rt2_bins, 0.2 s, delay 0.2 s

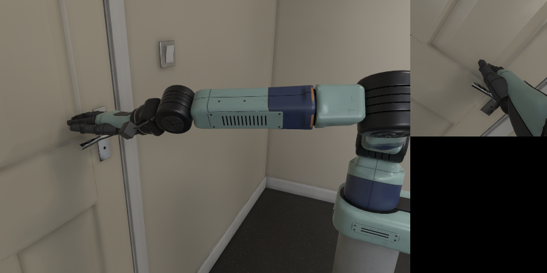R 613 462 1005, 51 3 -86, 86 5 51, 27, tips 55 104 74, 26 141 100, 3 150 105, -17 145 97, -40 122 85. Camera 89 923 1278, 44 -83 -34, -89 -47 -1

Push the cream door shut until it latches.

0 93 129 135 128 128 128 180 128 128 128 128 128 128 126 127 129 128 128 128 128 128 128
